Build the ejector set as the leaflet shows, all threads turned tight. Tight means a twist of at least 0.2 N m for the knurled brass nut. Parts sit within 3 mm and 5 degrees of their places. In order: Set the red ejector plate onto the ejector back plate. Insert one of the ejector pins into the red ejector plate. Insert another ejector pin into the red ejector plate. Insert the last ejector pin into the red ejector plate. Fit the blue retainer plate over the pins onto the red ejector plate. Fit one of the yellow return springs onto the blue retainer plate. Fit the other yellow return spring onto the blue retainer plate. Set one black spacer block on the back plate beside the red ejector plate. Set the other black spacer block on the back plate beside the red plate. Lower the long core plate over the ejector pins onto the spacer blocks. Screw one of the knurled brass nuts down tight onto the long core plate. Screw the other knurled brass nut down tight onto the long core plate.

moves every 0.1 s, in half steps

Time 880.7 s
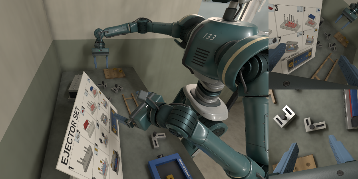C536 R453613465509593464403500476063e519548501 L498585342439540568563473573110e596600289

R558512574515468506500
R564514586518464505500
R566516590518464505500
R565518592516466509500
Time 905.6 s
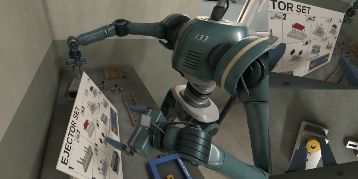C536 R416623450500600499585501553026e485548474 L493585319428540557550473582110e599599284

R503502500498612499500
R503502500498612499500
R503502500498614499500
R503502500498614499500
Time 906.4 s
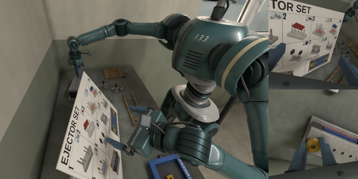C536 R417623449500600499565499424026e485548474 L493585319428540557550473582110e599599284

hold
hold
R500502500500500500510
R500502500500500500508
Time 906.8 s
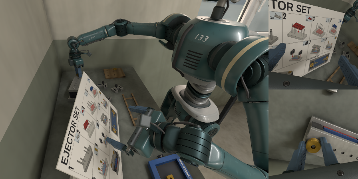C536 R417623450500600499564499423035e485548474 L493585319428540557550473582110e599599284

R500500500
hold
R500498500500492500500
R500500500500454500500
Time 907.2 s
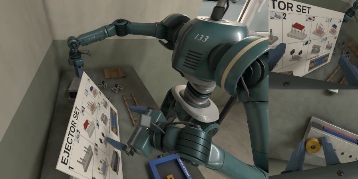C536 R417623449500600499568499427034e485548475 L493585319428540557550473582110e599599284

R500500500500412500500
R500500500500392500500
R500500500500388500500
R500500500500386500500
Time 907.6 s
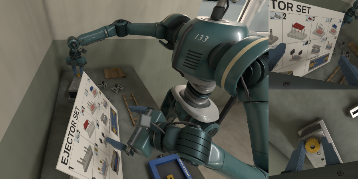C536 R417623449501600498600499496034e485549475 L493585319428540557550473582110e599599284

R500500500502386501500
R500500500502386501500
R500500500500386500500
R499500502500388500500
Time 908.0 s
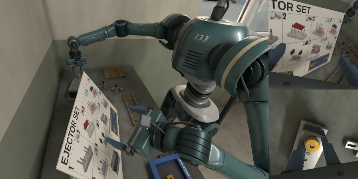C536 R417623450500600499578500563034e485549475 L493585319428540557550473582110e599599284

R498500499500388500500
R500500500500386500500e498494499
R500500500500386500500
R500498500502386501500
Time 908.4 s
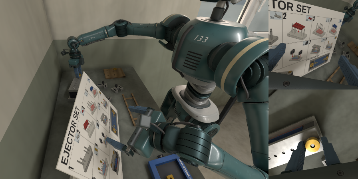C536 R417623450501600498507502600034e485549475 L493585319428540557550473582110e598600284

R500500500502386501500
R500500500500386500500
R500500500500388500500
R500500500500388500500
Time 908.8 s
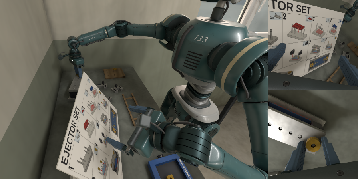C536 R417623449500600499425501566034e485550475 L493585319428540557550473582110e598600284

R500500500500386500500
R500500500500386500500
R500500500502386501500
R500500500502386501500
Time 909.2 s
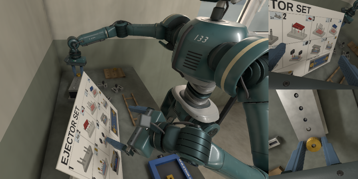C536 R417623450500600499401500489034e485550475 L493585319428540557550473582110e598600284

R500500500500386500500
R500500500500388500500
R500500500500388500500
R500500500502386501500
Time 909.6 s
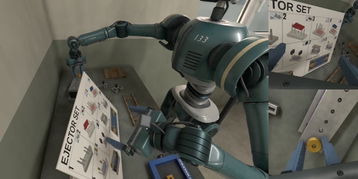C536 R417623450500600498432499427034e485551475 L493585319428540557550473582110e598600284

R500500500502386501500
R498500499500386500500
R498500499501394498500
R500500500501432498500
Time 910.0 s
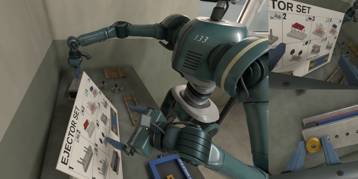C536 R417623449501600498513498401034e485551475 L493585319428540557550473582110e598600284

R500500500500474500500
hold
R500500500500500500466
hold
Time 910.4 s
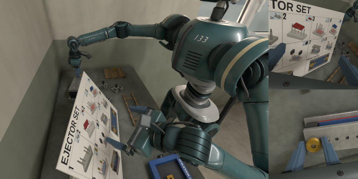C536 R417623449501600498518498402034e485552475 L493585319428540557550473582110e598600284

hold
hold
R502500501500508500500
R500500500500546500500e500492500
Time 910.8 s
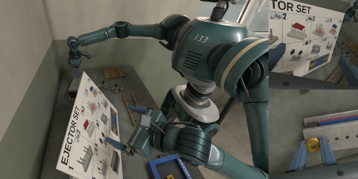C536 R417623449501600498513498401026e485552475 L493585319428540557550473582110e598600284

R500500500500588500500
R500500500500610500500
R502500501500614500500
R502500501500614500500
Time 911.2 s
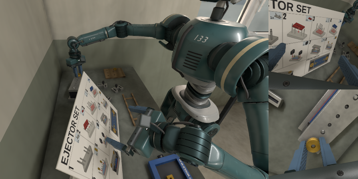C536 R417623449500600499439499421026e485551475 L493585319428540557550473582110e598600284

R502500501500614500500
R502500501500614500500
R502500501498614499500
R502502501498614499500
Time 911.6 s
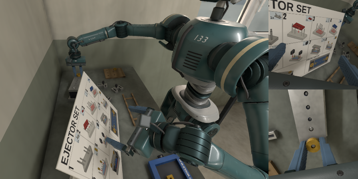C536 R417623449501600499402500480026e485551475 L493585319428540557550473582110e598600284

R502502501500614500500e500494500
R502502501500614500500
R502502501500614500500
R503502502500612500500
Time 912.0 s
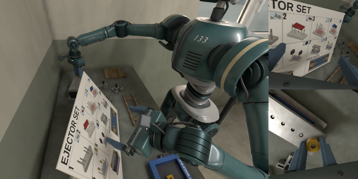C536 R416623449500600499425501567026e485550475 L493585319428540557550473582110e598600284

R503502502500614500500
R503502502500614500500
R503502502498614499500
R503502502498614499500
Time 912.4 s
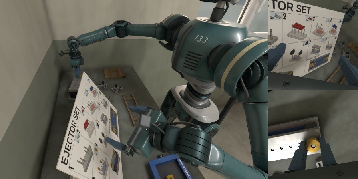C536 R416623449500600499498501600026e485550475 L493585319428540557550473582110e598600284

R503502502498614499500
R503502502498614499500e498490499
R502502501498614499500
R502502501498612499500
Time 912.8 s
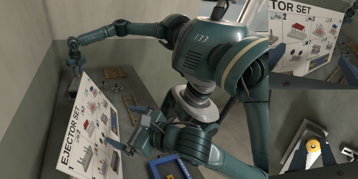C536 R416623449500600499564501576026e485549474 L493585319428540557550473582110e599599284

R502502501498614499500
R502502501498614499500
R502502501500614500500
R502502501500614500500
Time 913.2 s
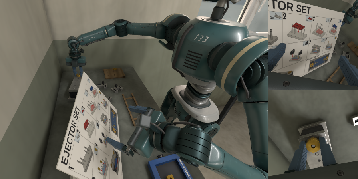C536 R416623449500600499600500494026e485548474 L493585319428540557550473582110e599599284

R502502501498614499500
R502502501498612499500
R502502501498606499500
R502502501500568500500
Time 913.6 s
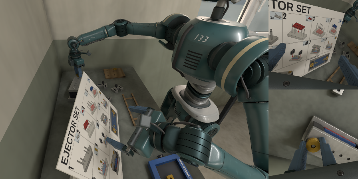C536 R416623449500600499568499427026e485548474 L493585319428540557550473582110e599599284

hold
R502502501500504500500
hold
hold
R502502501501500498510
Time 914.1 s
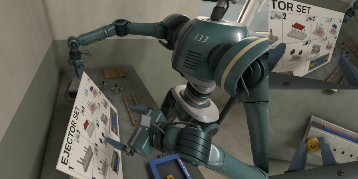C536 R416623449500600499564499423026e485548475 L493585319428540557550473582110e599599284

R502502501501500498508
hold
hold
R498498499499492502500
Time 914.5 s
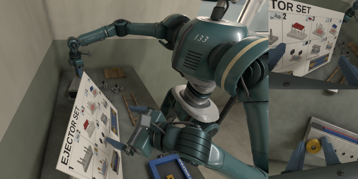C536 R417623450501600499564499423034e485548474 L493585319428540557550473582110e598599284

R498498499499456502500
R500500500500416500500
R500500500501396498500
R500500500500392500500
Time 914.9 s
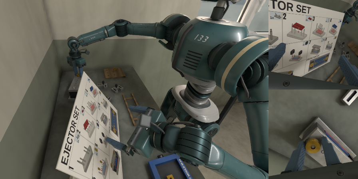C536 R417623450501600499593499463034e485549474 L493585319428540557550473582110e599599284

R500500500500392500500
R500500500500392500500
R498500499500392500500
R500500500502392501500
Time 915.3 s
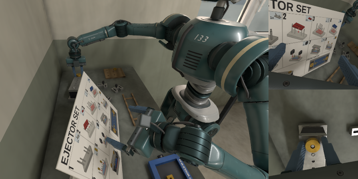C536 R417623449501600498595500531034e485550474 L493585319428540557550473582110e599599284

R500500500502392501500
R500500500500392500500e500496500
R500500500500392500500
R500498500500392500500
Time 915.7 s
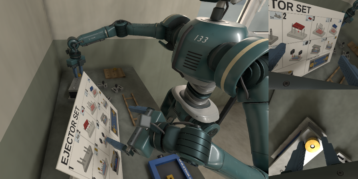C536 R417623449500600499537501593034e485549475 L493585319428540557550473582110e598600284

R500500500500390500500
R500502500500392500500
R500500500502392501500
R500500500502392501500
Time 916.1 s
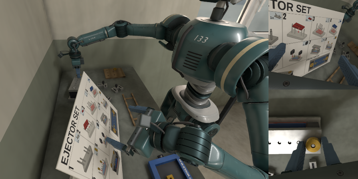C536 R417623449500600499460501592034e485550475 L493585319428540557550473582110e598600284

R500500500500392500500
R500500500500392500500
R500500500500392500500
R500500500500392500500
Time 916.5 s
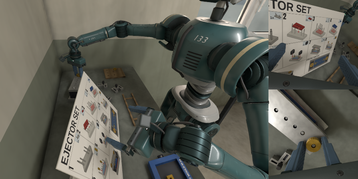C536 R417623449500600499407501537034e485551475 L493585319428540557550473582110e598600284

R500500500500392500500
R500500500500392500500
R500500500502392501500
R500500500502398501500e498494499
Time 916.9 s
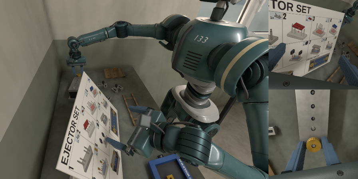C536 R417623450500600498405500470034e485551475 L493585319428540557550473582110e598600284

R500500500500434500500
hold
hold
R500500500500500500466
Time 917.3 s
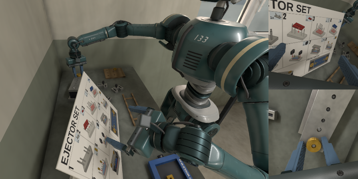C536 R417623450500600498424499436034e485550475 L493585319428540557550473582110e598600284

hold
hold
hold
R502500501501508498500
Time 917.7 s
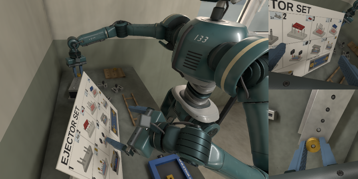C536 R416623449500600498424499435026e485550475 L493585319428540557550473582110e598600284

R502500501501544498500
R502500501500584500500
R502502501500604500500
R502502501500610500500
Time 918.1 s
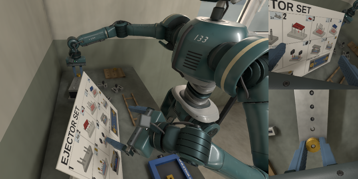C536 R416623449500600499405500470026e485550475 L493585319428540557550473582110e598600284

R502502501498610499500
R502502501498608499500
R502502501500608500500
R502502501500610500500
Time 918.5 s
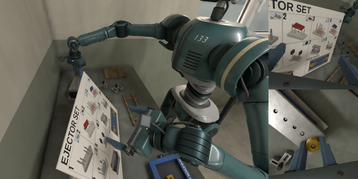C536 R416623449500600499412501547026e485550475 L493585319428540557550473582110e598600284

R502502501500610500500
R502502501498608499500e500494500
R502502501498608499500
R502502501498610499500
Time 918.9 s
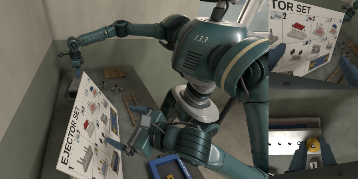C536 R416623449500600499471501596026e485550475 L493585319428540557550473582110e598600284

R502502501500610500500
R502502501498610499500
R502502501498608499500
R502502501498602499500
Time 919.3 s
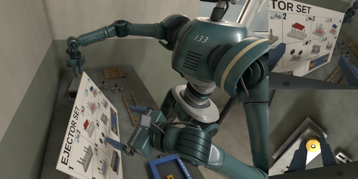C536 R416623449500600499547501588026e485550475 L493585319428540557550473582110e598600284

R502502501500568500500
hold
hold
hold
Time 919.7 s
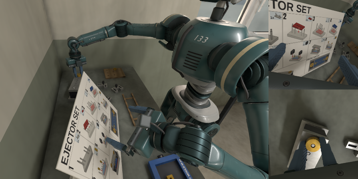C536 R417623449500600498577501563027e485550475 L493585319428540557550473582110e598600284

R500500503500542500500
R500500503500582500500
R500500503500600500500
R500500503498594499500e498490496
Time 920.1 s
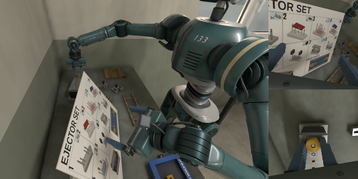C536 R416623449500600499597500523027e485549475 L493585319428540557550473582110e598600284

R502500504498562499500
R502500501500526500500
hold
hold
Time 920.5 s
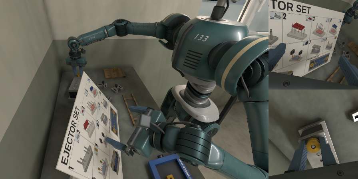C536 R416623450500600498600500494026e485548474 L493585319428540557550473582110e599599285

R503500500501498498512
hold
hold
hold
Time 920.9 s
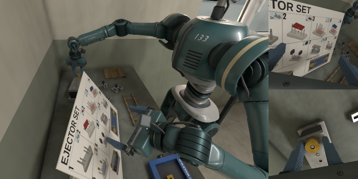C536 R417623450501600499600499495038e485548474 L493585319428540557550473582110e599599285

R498500499500496500500
R500500500500470500500
R500500500500444500500
R500500500500430500500
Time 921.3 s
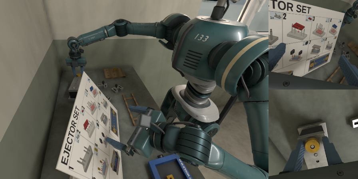C536 R417623449501600499599500516038e485548474 L493585319428540557550473582110e599599285

R500500500500432500500
R500500500500456500500
hold
hold
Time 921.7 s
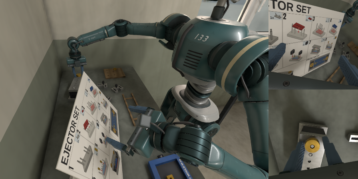C536 R417623449501600499589500546038e485549474 L493585319428540557550473582110e599599285

hold
R500484500
R500468500500498500500
R499460502500488500500
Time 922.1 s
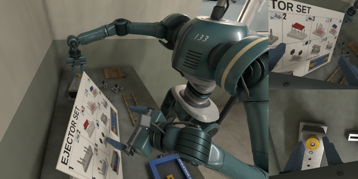C536 R417621449501600499589500546038e485547475 L493585319428540557550473582110e599599285

R500464503500478500500
R502476504500470500500
R502488504500464500500
R503494507500462500500
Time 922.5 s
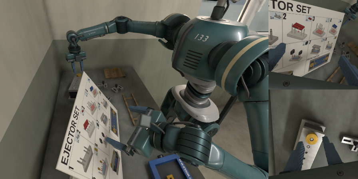C536 R417615450500600499577500564038e486545477 L493585319428540557550473582110e599599285

R503494507500462500500
R503494507500462500500
R503496507500462500500
R504496508500462500500
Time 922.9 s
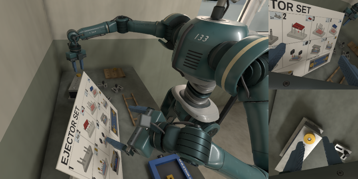C536 R418614452500600499556501583038e486544479 L493585319428540557550473582110e599599285

R505496511500462500500
R506496512500464500500
R508496513500464500500
R508498513500462500500
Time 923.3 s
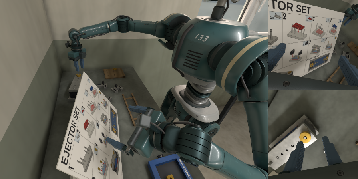C536 R419613454500600499535501594038e488544481 L493585319428540557550473582110e599599285

R507498515500462500500
R509498516500462500500
R507498517500462500500
R509498519500462500500
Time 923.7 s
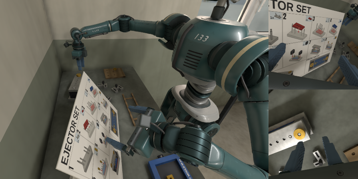C536 R420612457500600498508502600038e489544485 L493585319428540557550473582110e599599285

R511500520501462498505
R511500522501464498500
R511500522500464500509
R513502524500462500500
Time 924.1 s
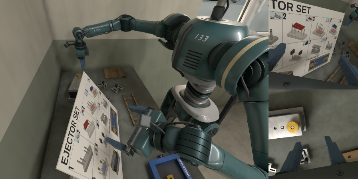C536 R423612462501600499477501597047e492544488 L493585319428540557550473582110e599599285

R513502526500462500505
R514502525500462500500
R515502528500462500505
R517502529500462500500
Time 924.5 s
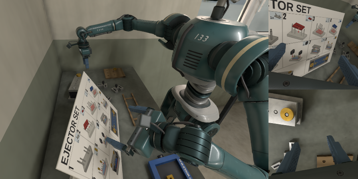C536 R426613467500600499451501587057e495544493 L493585319428540557550473582110e599599285

R517502531500462500505
R519504533500462500500
R520504534500464500500
R522504535500464500500
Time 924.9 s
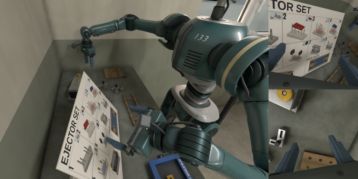C536 R429613473500600499431501572062e500544498 L493585319428540557550473582110e599599285

R523504538500462500500
R524506539500462500500
R523508540500462500500
R525508542500462500500
